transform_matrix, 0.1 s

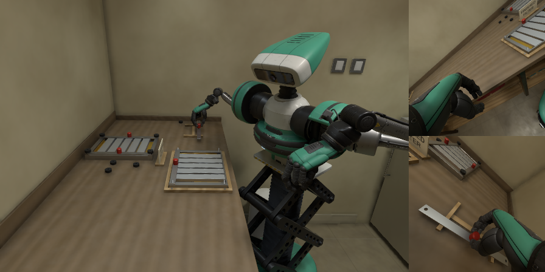R 116 -575 49, 1 -1 -100, 87 -49 1, 14, tips 14 31 124, 23 59 125, 7 61 126, -10 43 56, -22 42 51. L 327 310 194, -1 0 -100, -88 48 1, 16, tips 15 -31 125, 23 -61 126, 7 -62 126, -10 -40 66, -21 -39 59. Base. Camera 855 682 573, -49 -79 -38, -86 52 3
right matrix: 0.488 0.873 0.008 0.116 0.873 -0.488 -0.012 -0.575 -0.007 0.012 -1.000 0.049; gripper: 0.014; thumb: 0.014 0.031 0.124; index: 0.023 0.059 0.125; middle: 0.007 0.061 0.126; ring: -0.010 0.043 0.056; little: -0.022 0.042 0.051
left matrix: -0.477 -0.879 -0.010 0.327 -0.879 0.477 0.000 0.310 0.005 0.009 -1.000 0.194; gripper: 0.016; thumb: 0.015 -0.031 0.125; index: 0.023 -0.061 0.126; middle: 0.007 -0.062 0.126; ring: -0.010 -0.040 0.066; little: -0.021 -0.039 0.059
base: 0.000 0.000 0.000

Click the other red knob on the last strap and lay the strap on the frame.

right matrix: 0.488 0.873 0.006 0.114 0.873 -0.488 -0.007 -0.574 -0.003 0.009 -1.000 0.046; gripper: 0.000; thumb: 0.015 0.049 0.118; index: 0.022 0.050 0.122; middle: 0.006 0.053 0.123; little: -0.021 0.042 0.051
left matrix: -0.477 -0.879 -0.011 0.327 -0.879 0.477 0.000 0.310 0.005 0.009 -1.000 0.195; little: -0.021 -0.039 0.058
